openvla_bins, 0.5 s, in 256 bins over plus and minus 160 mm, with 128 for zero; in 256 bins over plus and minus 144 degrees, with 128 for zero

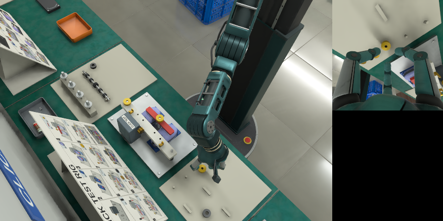R 133 182 1041, -12 46 88, -89 -45 11, 40, tips 0 -28 152, 25 14 152, -25 14 153. Base. Camera 1051, 3 -50 -86

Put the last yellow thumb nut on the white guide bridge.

129 138 136 128 128 128 70 128 128 128 128 128 128 128 128 128 128 128 128
